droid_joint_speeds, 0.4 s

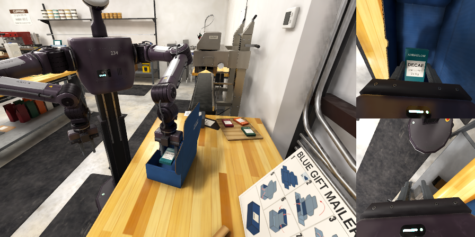R joints 86 58 -108 131 -74 -16 161, 316 -202 94, 0 0 -100, 0 100 0, 30. L joints 94 15 -115 71 -69 11 93, 556 88 103, 0 0 -100, 81 58 0, 54. Torso joints 847. Base. Camera 1077 -217 596, -74 50 -46, 56 83 0

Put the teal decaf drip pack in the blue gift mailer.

[0.00, 0.00, 0.00, 0.01, 0.00, -0.01, 0.01, 0.73, -0.35, -0.13, -0.10, -0.32, 0.25, -0.13, -0.12, 0.55, 0.000, 0.000, 0.000, 0.000]
